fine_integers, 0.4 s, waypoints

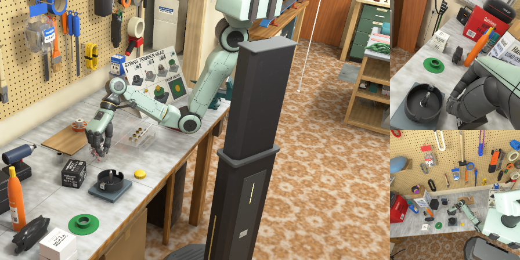R 186 500 153, -18 0 -98, -35 93 7, 0, tips 19 44 148, 21 72 150, 9 54 76, -13 52 68. Base. Camera -1136 1157 1128, 66 -56 -50, -60 -80 10
18598,49986,15304,5407,-29120,-499,32,1918,4363,14844,2129,7171,14967,855,5437,7584,-1347,5207,6754,0,0,0

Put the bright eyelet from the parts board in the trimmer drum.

15230,45388,10728,5993,-28902,-387,0,2132,6162,14247,2421,5414,14358,852,5394,7600,-1346,5216,6757,6,-2,-2
